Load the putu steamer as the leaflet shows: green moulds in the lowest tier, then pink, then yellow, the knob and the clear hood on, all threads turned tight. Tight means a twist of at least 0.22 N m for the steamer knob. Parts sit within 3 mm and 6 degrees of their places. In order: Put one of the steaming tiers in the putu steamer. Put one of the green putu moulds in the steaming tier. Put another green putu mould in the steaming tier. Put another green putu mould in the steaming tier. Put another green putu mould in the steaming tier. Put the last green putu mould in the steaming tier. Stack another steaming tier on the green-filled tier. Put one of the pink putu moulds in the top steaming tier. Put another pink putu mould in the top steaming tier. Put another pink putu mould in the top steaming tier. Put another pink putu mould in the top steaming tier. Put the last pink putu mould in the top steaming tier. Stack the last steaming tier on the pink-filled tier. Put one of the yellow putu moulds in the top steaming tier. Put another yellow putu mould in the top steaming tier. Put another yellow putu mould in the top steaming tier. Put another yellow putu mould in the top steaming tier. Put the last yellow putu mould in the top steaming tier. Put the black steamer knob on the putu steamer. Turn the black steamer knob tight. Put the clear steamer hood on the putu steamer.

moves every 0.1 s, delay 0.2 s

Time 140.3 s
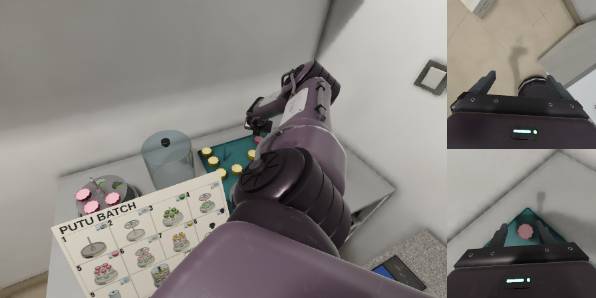C544 R543667450519573565596500472061e545561353 L359670219490599504540500592110e444622189 E434545

hold
hold
hold
R500507499
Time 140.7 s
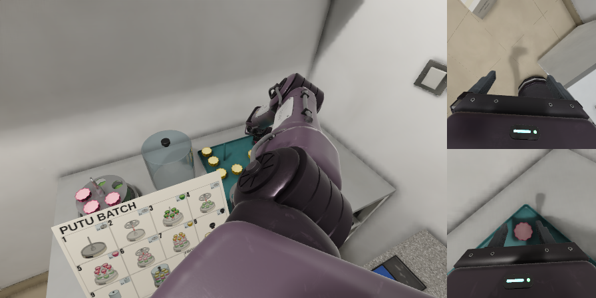C544 R544673450520573566596500471061e541566354 L359670219490599504540500592110e444622189 E434545

R501514499
R501516499
R501514498
R501507498
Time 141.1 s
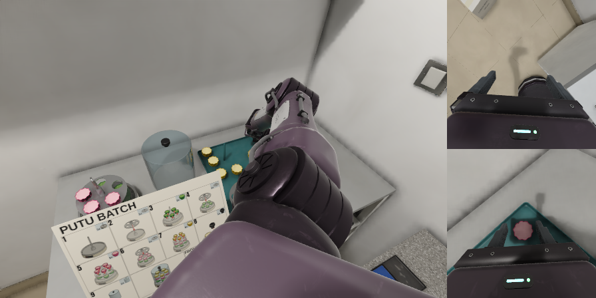C544 R544677450519573566596500472061e539570354 L359670220490599504540500592110e444622189 E434545

R501501498
hold
R500499498500500500480
hold
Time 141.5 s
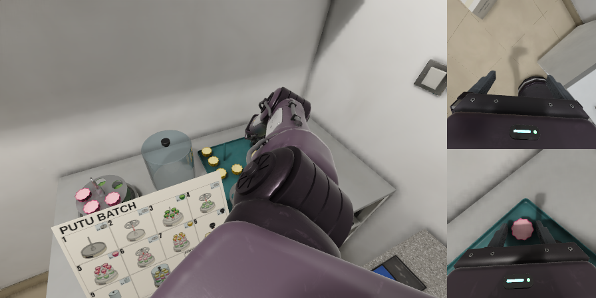C544 R544681450520573566596500472061e536574353 L359670219490599504540500592110e444622189 E434545

hold
hold
hold
hold
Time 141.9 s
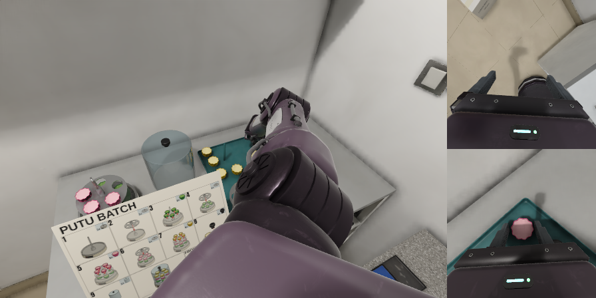C544 R544681450520573566596500471048e536574353 L359670219490599504540500592110e444622189 E434545

R500496498
R500488498500500500494
R499477498500498500500
R492463497500494500500
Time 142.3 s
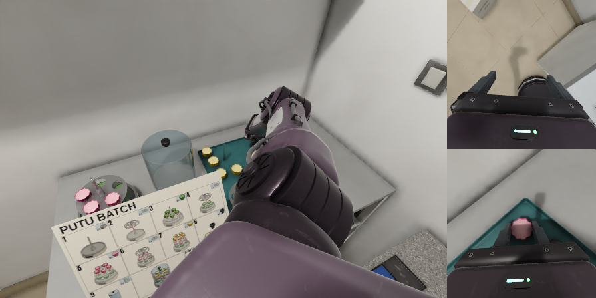C544 R544680450520573566596500472045e537574353 L359670219490599504540500592110e444622189 E434545

R483455495500490500500
R473454492500487500500
R464458490500485501500
R458463489500484501500
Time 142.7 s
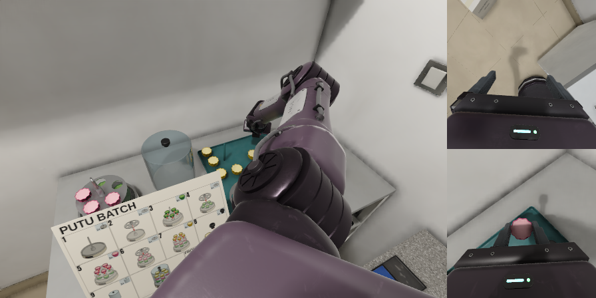C544 R540667449514573567598499480045e546560352 L359670219490599504540500592110e444622189 E434545

R454467488500484500500e516488491
R452471486500483500500
R452473485500483500500
R451475483500483500500
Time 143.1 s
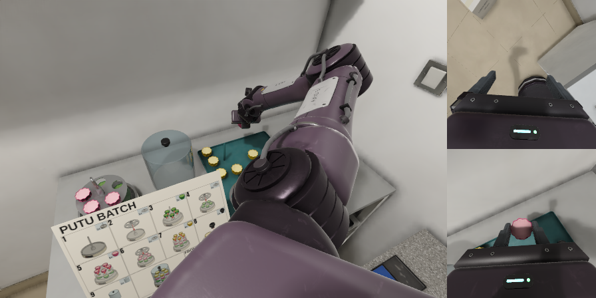C544 R519648444496573568600500507045e556549348 L359670220490599504540500592110e444622189 E434545

R449477482500483501500
R450479481500483501500
R450481480500483500500
R449483479500482500500
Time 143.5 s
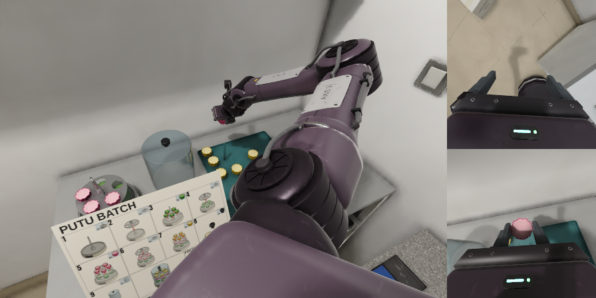C544 R497638436478573565595500533045e559546346 L359669220490599504540500592110e444622189 E434545

R449485478500482500500
R450486476500482500500
R450487474500482500500
R450488473500482500500
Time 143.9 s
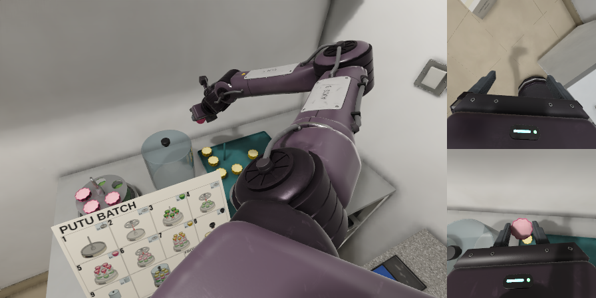C544 R474631427461573556582499557045e557547347 L359670220490599504540500592110e444622189 E434545

R450489472500482501500
R452491470500482501500
R453493469500481500500
R453494467500481500500
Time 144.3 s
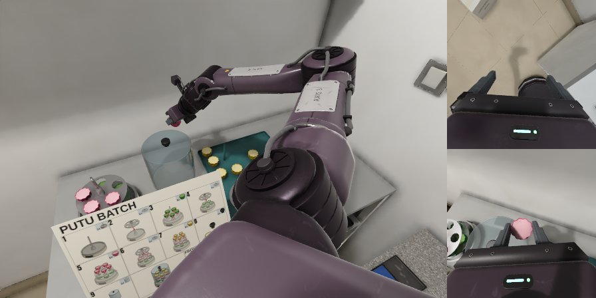C544 R451627415447573543563500578045e552551350 L359670220490599504540500592110e444622189 E434545

R453495466500482500500
R454497465500482500500
R455499464500481500500e468512509
R457503464500481500500
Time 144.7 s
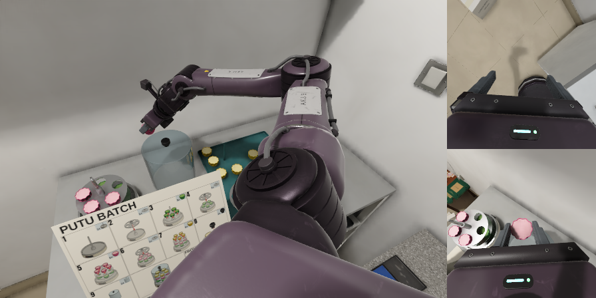C544 R430625401437573526538499593045e544556354 L359669220490599504540500592110e444622189 E434545

R457504464500482501500
R459512463500482500500
R460516464500482500500
R463523467500482500500
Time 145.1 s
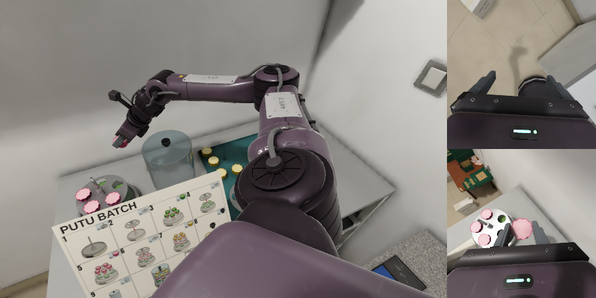C544 R410627385432573507510500600045e530562357 L359670220490599504540500592110e444622189 E434545

R467529470500482500500
R474536474500483500500
R481539480500485500500
R490532488500490501500
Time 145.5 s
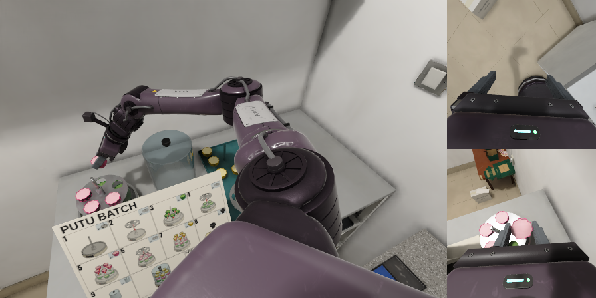C544 R396637373433573489485500599045e513569356 L360670220490599504540500592110e445622189 E434545

R497522495501495501500
R502511498
R502502498
hold
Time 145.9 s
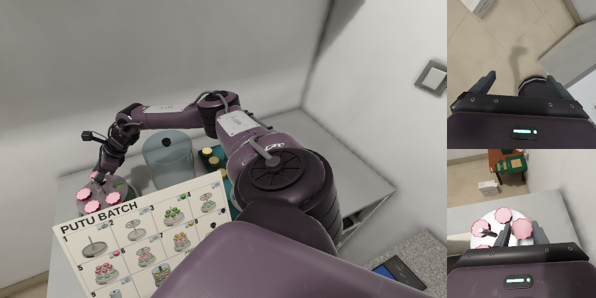C544 R390653368435573478468500595045e501575352 L360670220490599504540500592110e445622189 E434545

hold
hold
hold
hold
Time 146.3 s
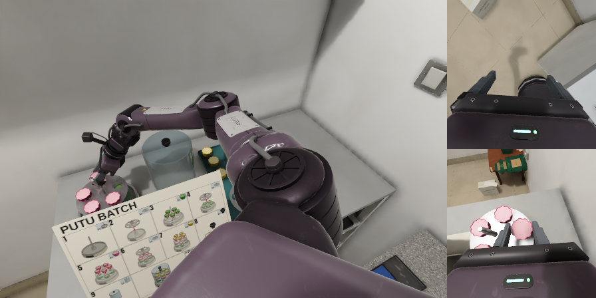C544 R390653368435573479468499595045e501575352 L360670220490599504540500592110e445622189 E434545

R501498498
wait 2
R502499500
R503501501
R502505500499500499500
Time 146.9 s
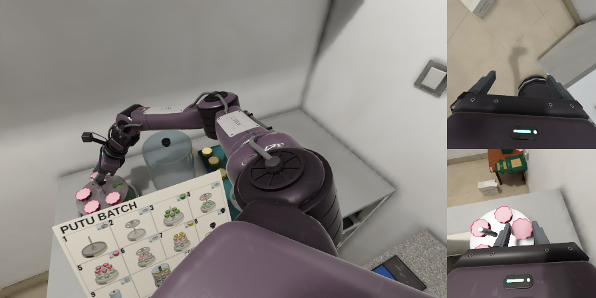C544 R390653368435573479468499595045e501575352 L360670220490599504540500592110e445622189 E434545

R501507498
R501507498
R501507498501500501511
R501504499
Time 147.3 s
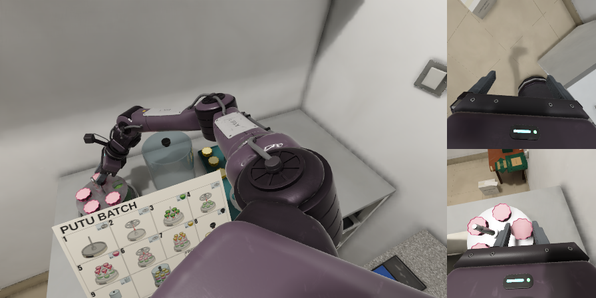C544 R390655368436573478468501595045e499576351 L360670220490599504540500592110e445622189 E434545

R501500499500500500500
R501499498
R501499498
hold
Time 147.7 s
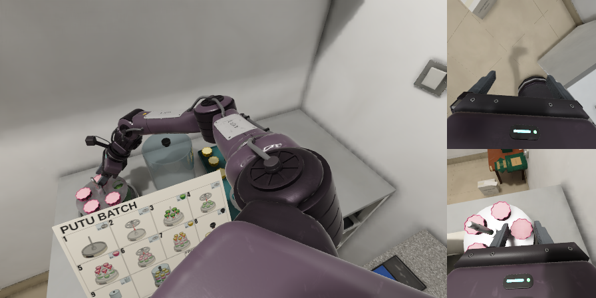C544 R390657368435573478468500595056e499577351 L360670220490599504540500592110e445622189 E434545

hold
hold
R501489498501500500504
R502478499
R509466503500503501500
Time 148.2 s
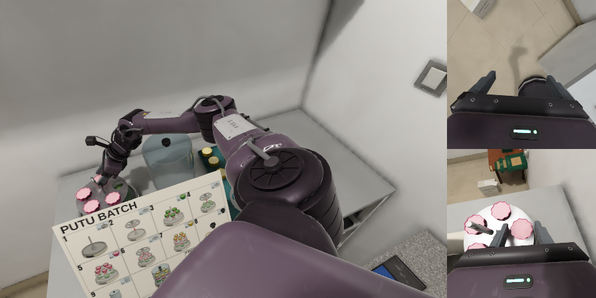C544 R390658368435573478468500595056e499577351 L360670220490599504540500592110e445622189 E434545

R518458508499506502500
R529459510499508502500
R537464511500510502500
R543472511500511501500
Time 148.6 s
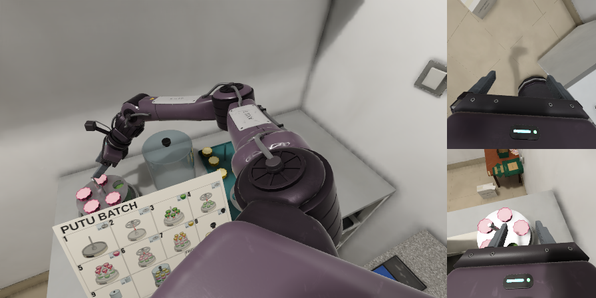C544 R396642371433572482474500597060e509571355 L360670220490599504540500592110e445622190 E434545

R546479510499512500500
R549485509500514499500
R551490508500515499500
R553494507500515499500
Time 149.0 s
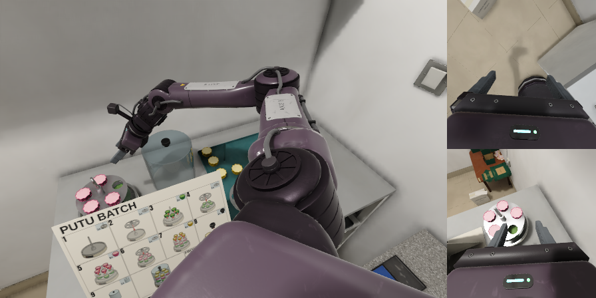C544 R415631377430571495493500600060e531563356 L359670220490599504540500592110e445622189 E434545

R554497507500516498500
R554499506499518497500
R554500506499519497500e531480482
R554502505499519497500e530484480
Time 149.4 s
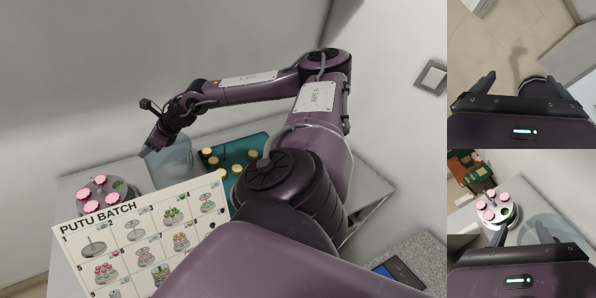C544 R439629380433573513518500598060e551552351 L359670220490599504540500592110e444622189 E434545

R554503504499520497500e525482480
R555504504498521496500e521481480
R556504503497521496500e518483480
R556505502497522496500e517485480
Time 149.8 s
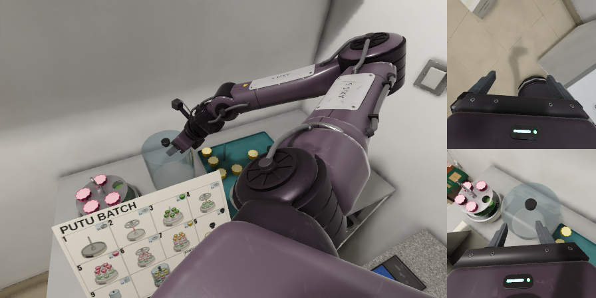C544 R460630383442576529544500590060e565542342 L359670220490599504540500592110e444622189 E434545

R556505502497523496500e514487481
R556506501497522496500e512488482
R556506499496522496500e511488482
R556506499495523497500e509489483
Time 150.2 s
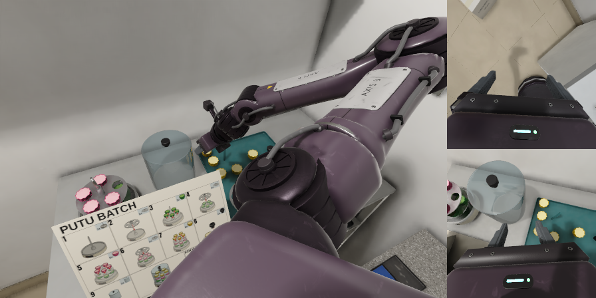C544 R488632385461581543575500566060e573534332 L359670220490599504540500592110e444622190 E434545

R556507498495523497500e508491484
R556508497495522497500e508493485
R555508496495522498500
R555509496495522499500
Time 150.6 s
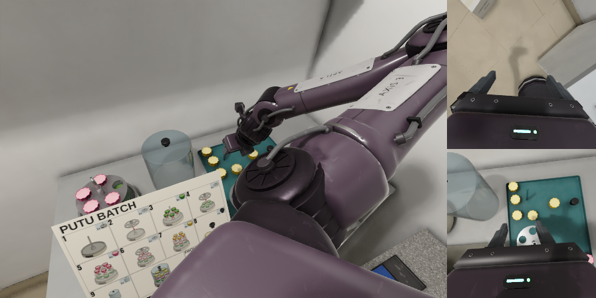C544 R513635385481586547593500536060e578529323 L359670220490599504540500592110e444622190 E434545

R555510495496521499500
R555512494496521499500e504498491
R553513493496520500500e505500491
R552515493496519500500e504502494
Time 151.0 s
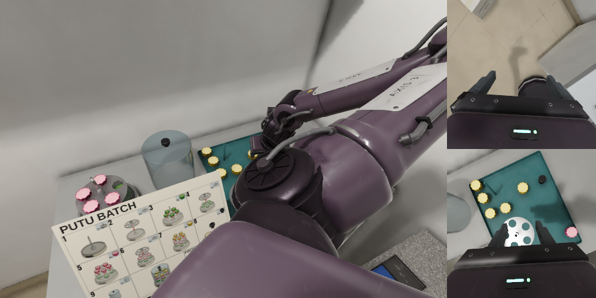C544 R538640383498590544600500504060e580526317 L359670220490599504540500592110e444622190 E434545

R552517493496519500500e503505498
R550520492496518501500e504507499
R547523492497517501500e504510501
R545527492498515501500e503514505
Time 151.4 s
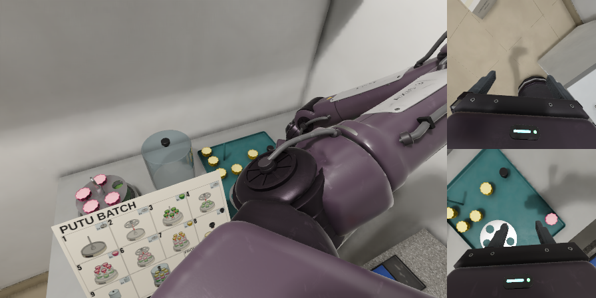C544 R558647381509592538597500477060e582527314 L359670220490599504540500592110e443622190 E434545

R542531492498514501500e503518507
R535536493499513500500e502524511
R526538494500511500500e500527514
R515530496500507500500e498522513
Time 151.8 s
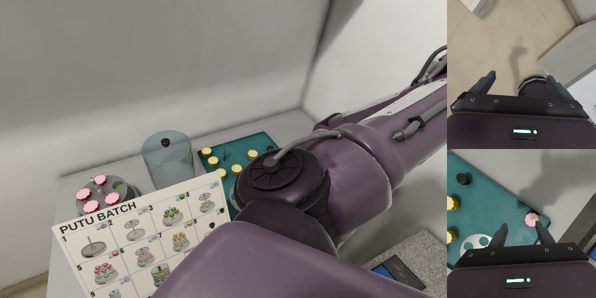C544 R580662378516594531588500452060e584533315 L359670220490599504540500592110e443622190 E434545

R506520498500503500500e497516511
R501510498e498508506
Re500503501
hold
